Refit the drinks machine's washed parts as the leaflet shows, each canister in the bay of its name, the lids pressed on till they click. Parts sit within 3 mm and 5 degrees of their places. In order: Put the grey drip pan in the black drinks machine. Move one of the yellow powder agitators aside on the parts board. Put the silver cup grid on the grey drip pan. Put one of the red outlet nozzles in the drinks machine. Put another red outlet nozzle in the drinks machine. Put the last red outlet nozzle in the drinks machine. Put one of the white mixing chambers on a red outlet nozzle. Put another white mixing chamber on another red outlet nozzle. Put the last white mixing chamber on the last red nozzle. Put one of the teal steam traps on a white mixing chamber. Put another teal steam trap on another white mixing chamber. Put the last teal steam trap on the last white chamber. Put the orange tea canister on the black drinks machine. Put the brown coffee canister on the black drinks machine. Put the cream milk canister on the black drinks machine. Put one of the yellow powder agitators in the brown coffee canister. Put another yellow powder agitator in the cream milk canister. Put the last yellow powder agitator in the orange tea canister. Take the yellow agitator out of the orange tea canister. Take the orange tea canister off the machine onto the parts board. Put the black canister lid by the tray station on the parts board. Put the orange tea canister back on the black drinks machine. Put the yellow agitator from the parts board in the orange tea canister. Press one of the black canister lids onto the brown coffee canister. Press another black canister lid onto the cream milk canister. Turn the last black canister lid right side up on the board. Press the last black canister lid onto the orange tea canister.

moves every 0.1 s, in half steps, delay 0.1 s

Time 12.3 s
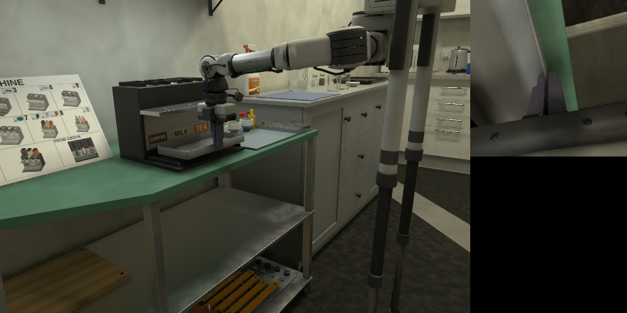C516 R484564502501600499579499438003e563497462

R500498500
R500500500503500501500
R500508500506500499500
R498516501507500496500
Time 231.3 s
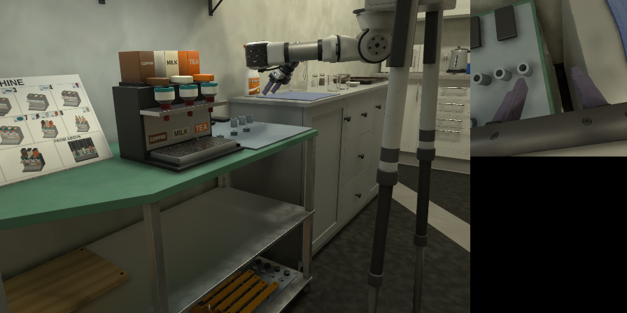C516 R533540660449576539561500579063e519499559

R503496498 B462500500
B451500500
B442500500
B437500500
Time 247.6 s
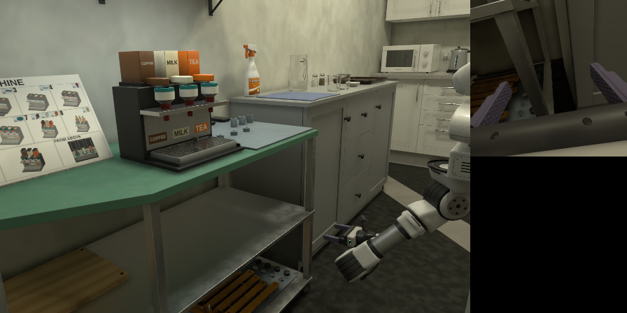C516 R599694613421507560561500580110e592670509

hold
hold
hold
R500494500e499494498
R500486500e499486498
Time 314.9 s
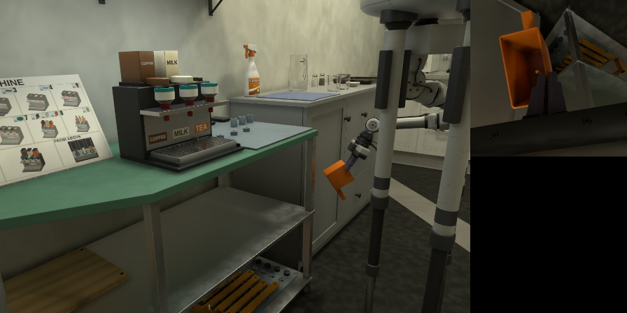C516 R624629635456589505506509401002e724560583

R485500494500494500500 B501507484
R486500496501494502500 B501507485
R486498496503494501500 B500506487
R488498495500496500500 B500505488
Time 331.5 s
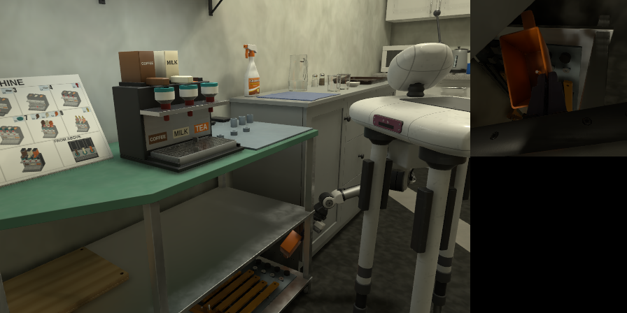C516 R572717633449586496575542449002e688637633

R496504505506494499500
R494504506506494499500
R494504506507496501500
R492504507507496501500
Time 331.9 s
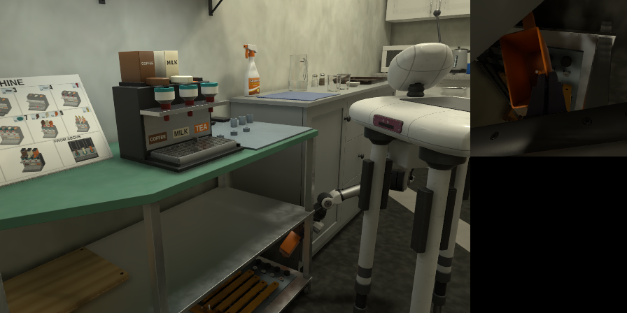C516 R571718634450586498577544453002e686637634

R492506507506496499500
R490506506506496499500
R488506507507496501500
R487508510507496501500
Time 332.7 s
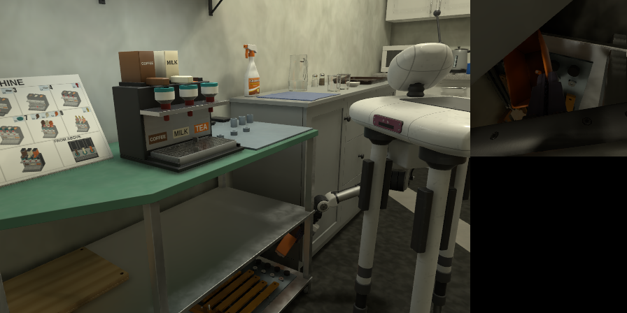C516 R566721638450587503579547460002e682640636

R490518506501506502500
R491518505501508502500
R491518505499508503500
R493514504499508503500
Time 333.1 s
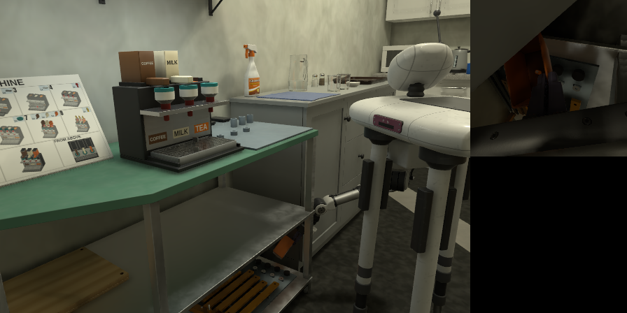C516 R563725639449586506576548456002e679645635

R493512504499508503500
R493510504499508503500
R491508505499508503500
R491506505500508504500
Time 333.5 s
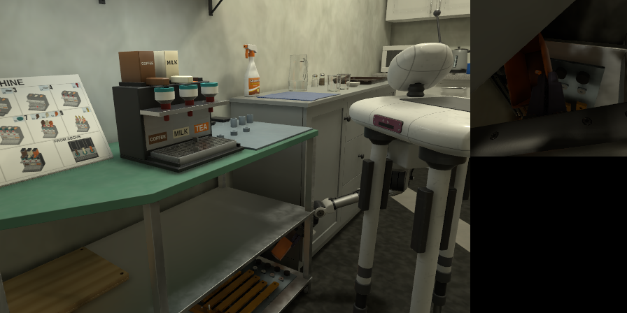C516 R562728640449585508573548451002e678650633

R493504504500506504500
R493504504500506504500
R495502503499504503500
hold
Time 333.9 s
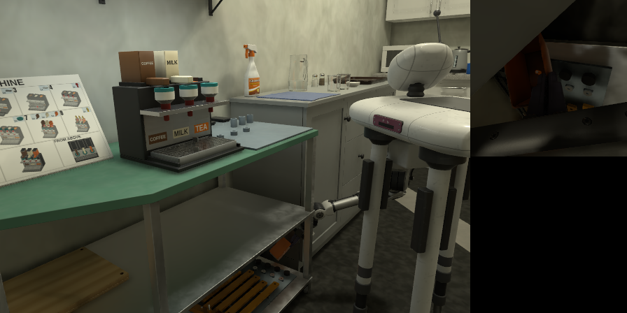C516 R561729640447584510569550448002e678653631

hold
R497498502501502502500
R490496503500504504500
R489496504500506504500
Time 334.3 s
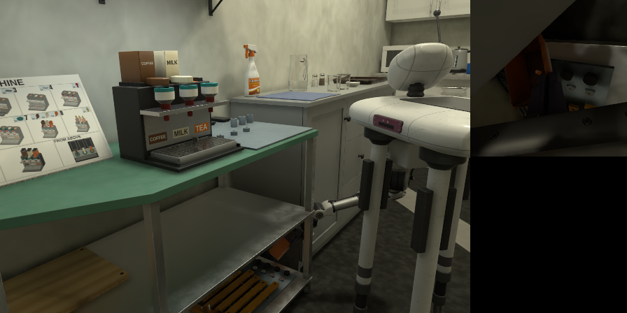C516 R560729641446583511568551447002e678654631

R489496504500508504500
R491498505500508504500
R491500505498506505500
R491500505498506505500
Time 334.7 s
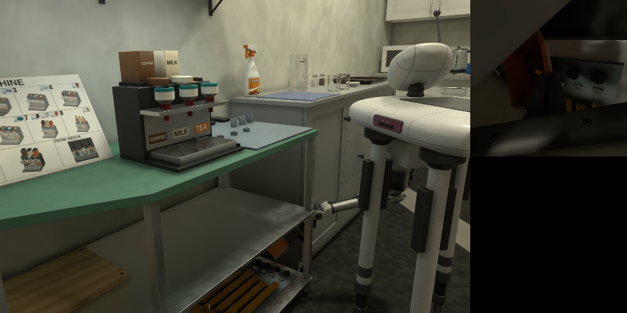C516 R558728642444582513564552444002e678657629

R493498504499506503500
R493498504499506503500
R493500504497506504500
R493500504497508504500
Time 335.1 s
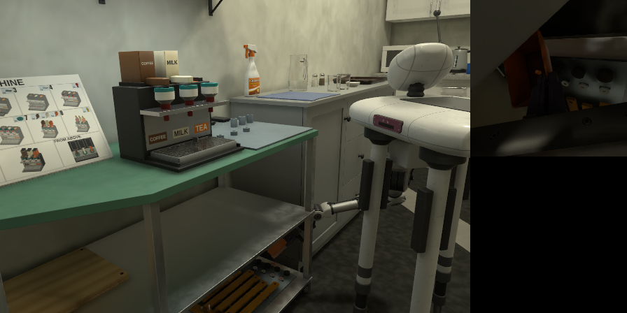C516 R556728642443581515561553441002e677658628

R493500504497508504500
R492498502497506504500
R493498504497506504500
R493498504497506504500
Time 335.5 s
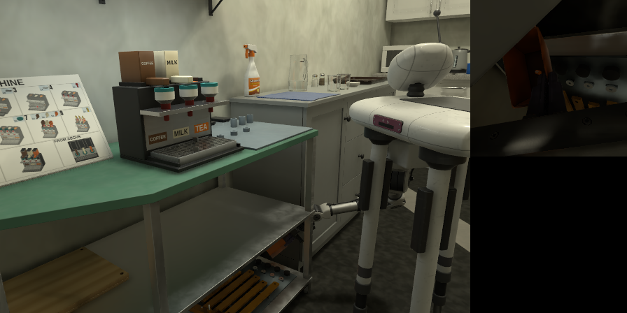C516 R555729643442580516556553437002e677661627

R493500504496506505500
R492498502495506503500
R494498501497506502500
R494498501497506504500
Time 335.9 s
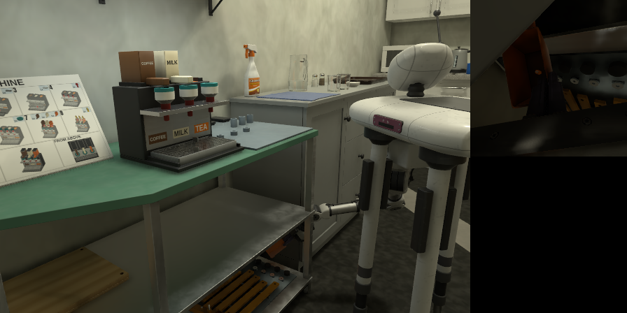C516 R553728644442580516552552432002e676663625

R494498501496504505500
R493496499496504505500
R495496498497506504500
R495496498497506504500
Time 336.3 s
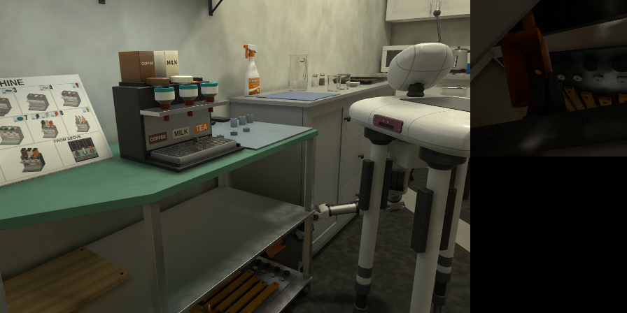C516 R552728643440578516548551429002e676665624

R494496501496504505500
R494496501496504505500
R493496499496506505500
R493494499496506505500
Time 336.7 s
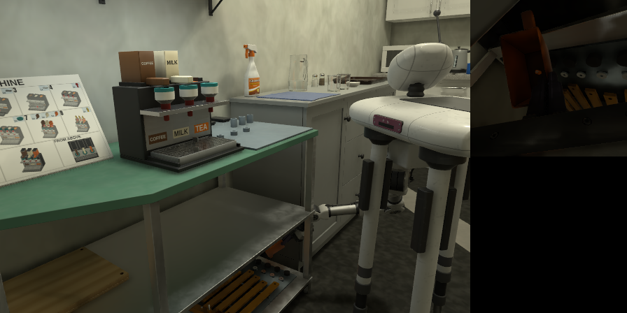C516 R551728644439577516545550426002e675666623

R495494498496504505500
R496494500497504504500
R495496498498504505500
R495494498497504506500
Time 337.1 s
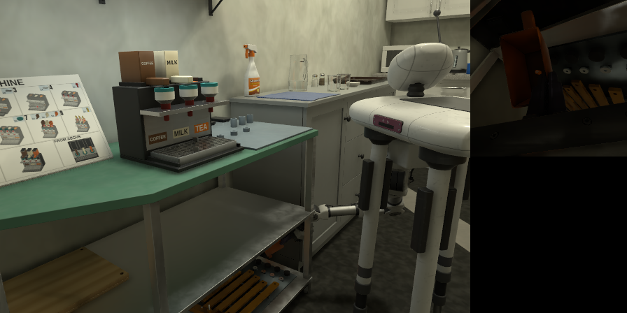C516 R549727643437576516540550423002e675668621

R495494498497504506500
hold
hold
hold
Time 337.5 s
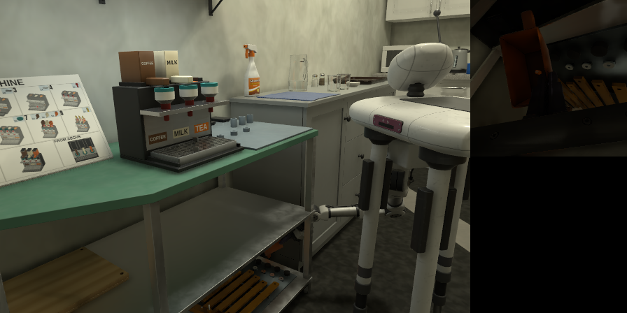C516 R549726643435574516537549421002e675669620

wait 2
R500500500e498482517
Re497466531
R500500500500500500500e496462534
Re497476523
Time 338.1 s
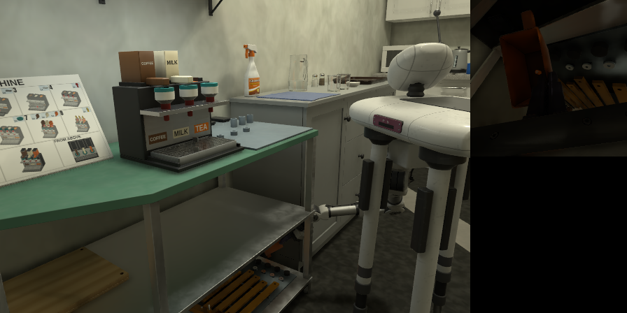C516 R549726643435574516537549421002e675666623

hold
hold
hold
R497494499499502503500
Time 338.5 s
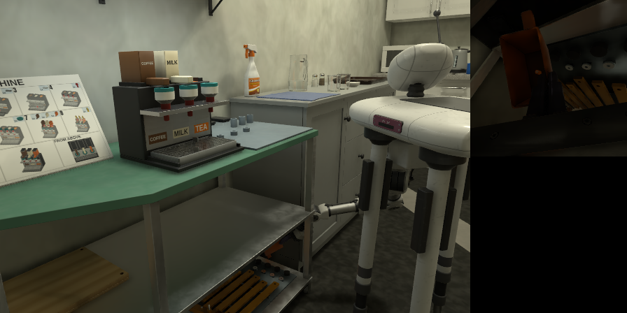C516 R549726643435575516537549421002e675663626

R496490500499504507500
R496488500499504510500
R496490500498504508500
R493488499498502508500
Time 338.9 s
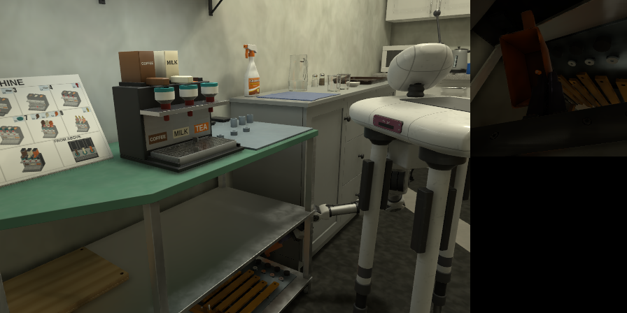C516 R548724643432572517533550420002e676664624

R493488499498502508500
R495488498498504508500
R495488498498504508500
R493488499498502508500
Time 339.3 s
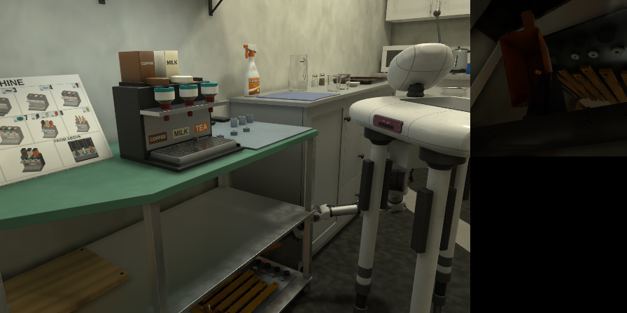C516 R546722643429569517529550418002e677666623

R492488498498502508500
R494490497497502506500
R494490497495502507500
R492492498494502506500
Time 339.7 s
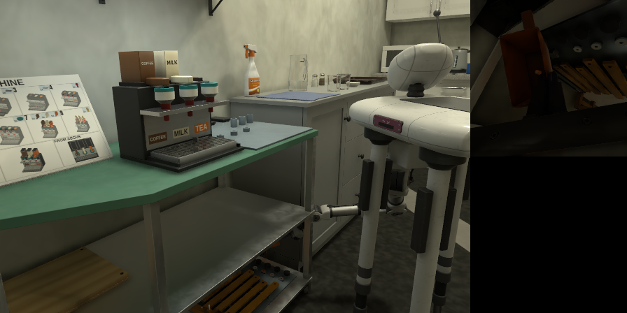C516 R545720642426566516525549417002e677667621

R491494496494502506500
R493494495494502506500
R494496497493502504500
R492496502493502504500
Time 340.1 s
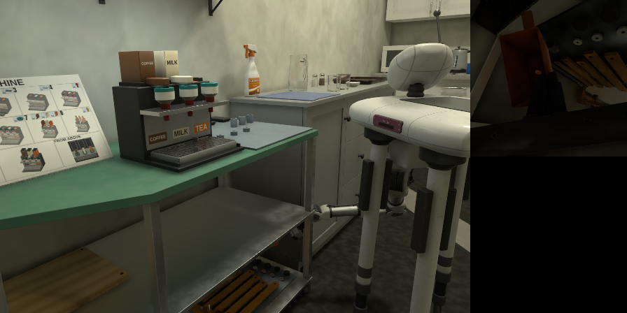C516 R543719642424564514522545414002e677668621

R487498505495504503500
R484500509495506503500e485504502
R484502509497506502500e485500506
R491500508498504501500
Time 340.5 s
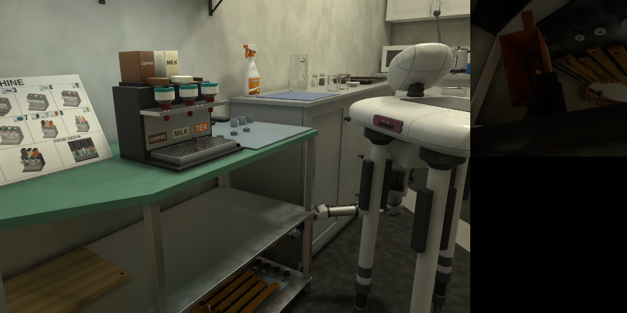C516 R540719643424563514518542411002e674668622

hold
hold
hold
R493500504499502503500
R484502509500506504500e487506501
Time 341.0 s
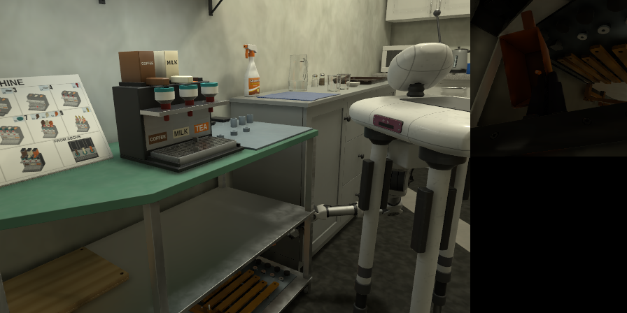C516 R540719643424563514518542411002e673668622

R481504511500508504500e483504503
R481504511500506504500e483504503
R484502512502506503500e483506503
R482500512502506503500e483504503
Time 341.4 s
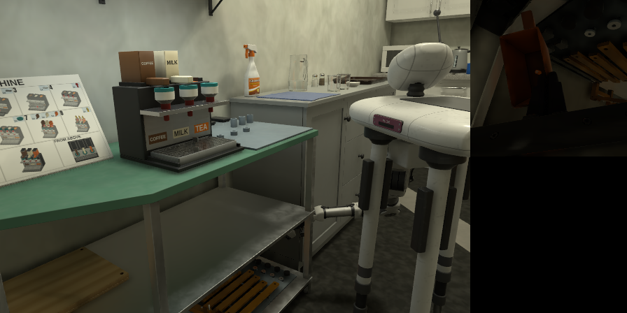C516 R535720646423561519512542410002e669669623

R483500514501506502500e483504503
R483500514501506502500e481504504
R485502513503506501500e483504503
R485500515504506503500e485504502
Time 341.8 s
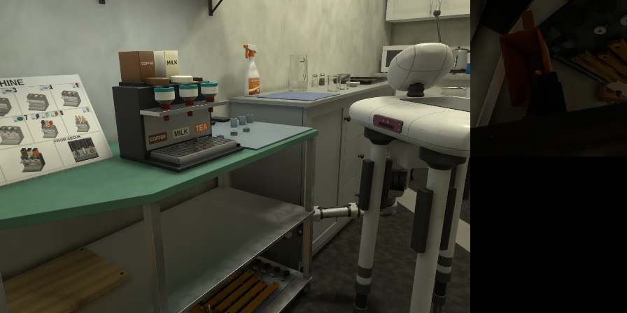C516 R532720649423560522507543410002e665670624

R485500515502506503500e485504502
R487500514501508502500e485504502
R490500515500508500500e485502502
R493502513500508500500e487502501
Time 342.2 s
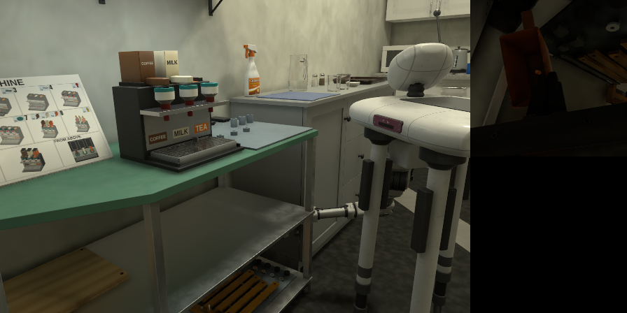C516 R529720652424559527502544410002e662670625

R495502512501508502500
R495502512501508502500
R497504511500506500500e491504500
R499506507499506498500e492496507
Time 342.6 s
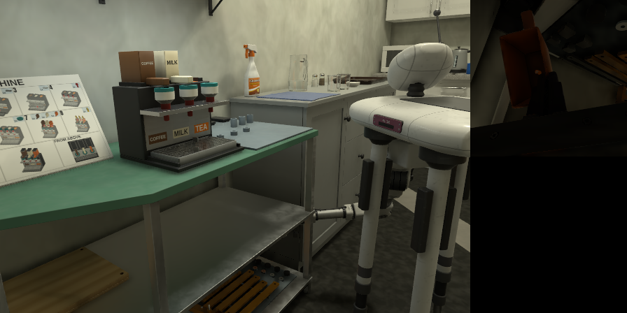C516 R528721655425559531497544410002e660671624

R499508507497506499500e492494507
R500506509497508499500e493496504
R500506509497508499500e494502501
R501506506497506499500e495506496
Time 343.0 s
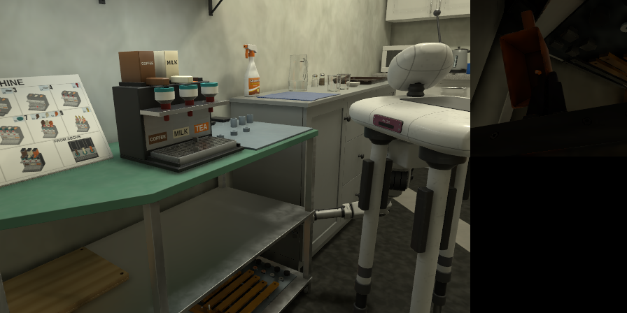C516 R528723656428561533494542410002e659670625

R500506504497506499500e496504497
R500506504497506499500e494498501
R500506504498506501500e496502500
R501506506498506501500e496504497
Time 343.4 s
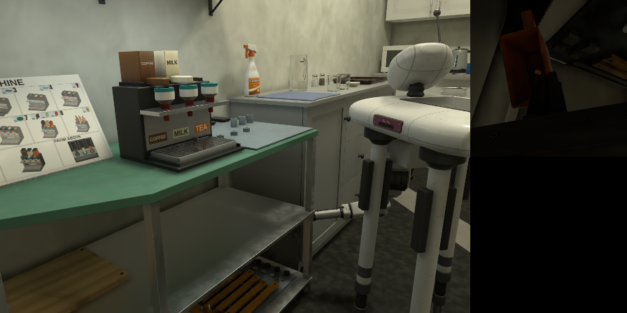C516 R528724657430562535490540409002e658671625

Re497506495
hold
hold
hold
Re499490510
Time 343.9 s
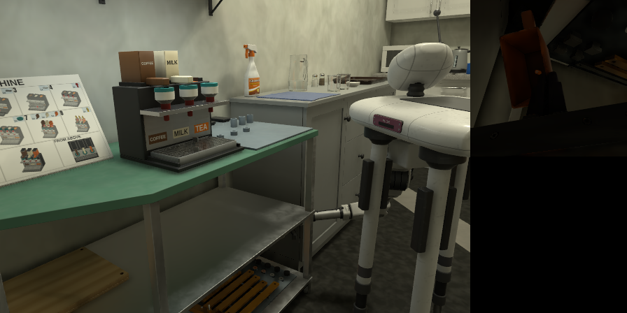C516 R528725658430562536488539409002e657671625

R499500498500500500500e494468531
Re490450544
Re487444546
R502500499e485442543
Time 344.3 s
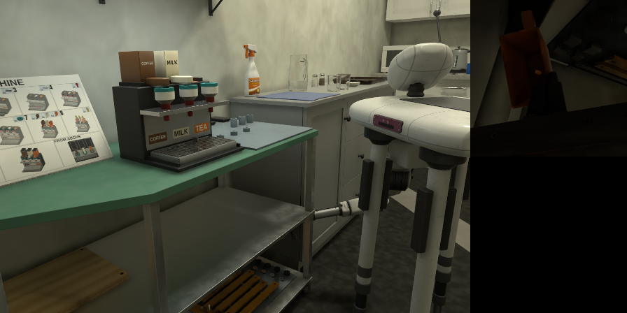C516 R528725658430562536488539409002e656663632

Re481442540
R501500497e478444535
R500502500497500499500e477452529
R499506503497504499500e483476514
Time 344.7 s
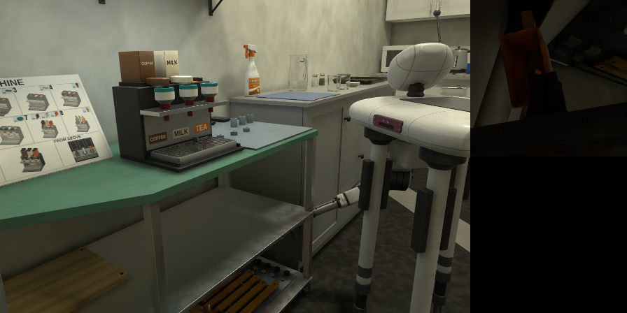C516 R528725657430562536488539409002e652651640

R498510505496508500500
R497512506496510500500
R498512508496510500500
R498510508496510500500
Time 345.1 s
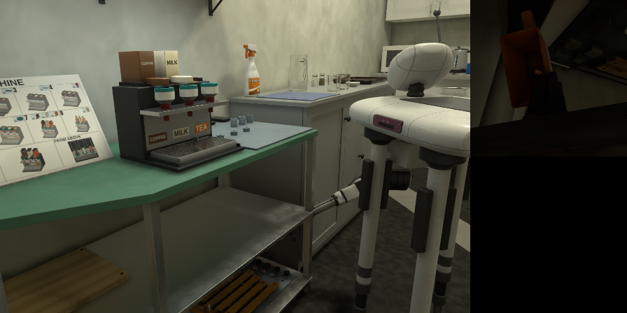C516 R527727659433564538483536408002e649652639

R497510506496510500500
R494510506496510500500
R495508507497510502500
R495506507497510502500
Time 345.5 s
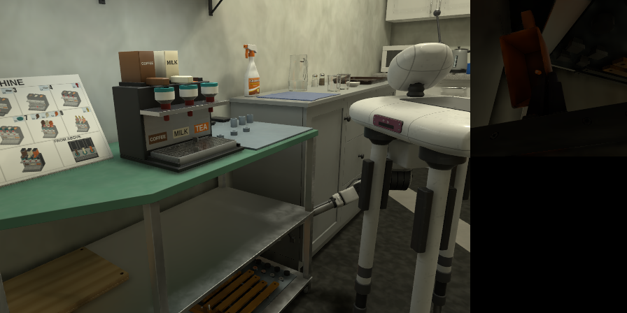C516 R527729660435565540477533408002e648654639

R496508505497510502500
R494506506497510502500
R493506508497510502500
R492506507496510505500
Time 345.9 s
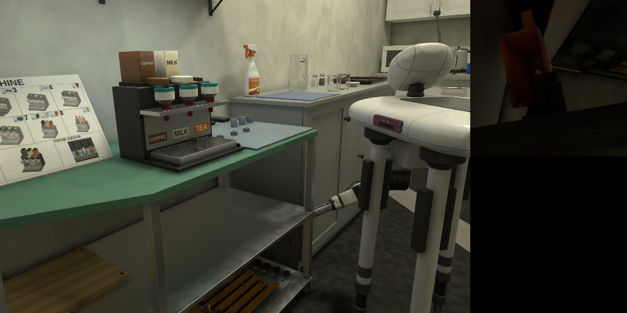C516 R526731661438565543469530410002e646658636

R492506507496510505500
R493502508497510504500
R493502508498510505500
R494504510498510505500
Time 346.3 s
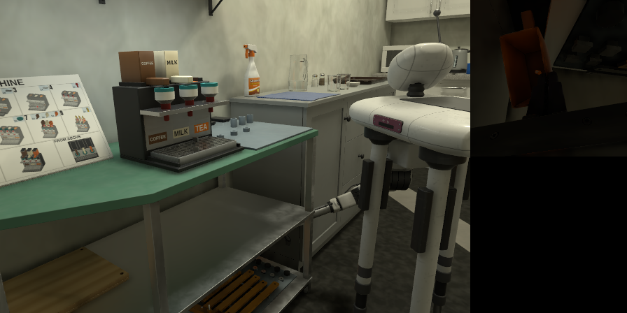C516 R524732663439565545463526411002e644660635

R492504511497508506500
R491502509497508506500
R491502509498508508500
R492502511499508507500
